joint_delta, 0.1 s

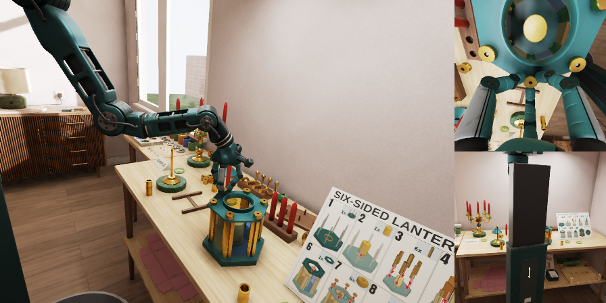R joints 45 22 80 9 -63 166, 440 -339 175, 0 -1 -100, -85 53 -1, 20, tips 0 -18 152, 16 9 152, -16 9 152. Torso joints 832. Base. Camera -92 -797 544, 72 62 -33, 67 -73 9

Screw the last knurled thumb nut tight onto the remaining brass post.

R524515481616452308502t500498500i501501500m499501500 B500500500
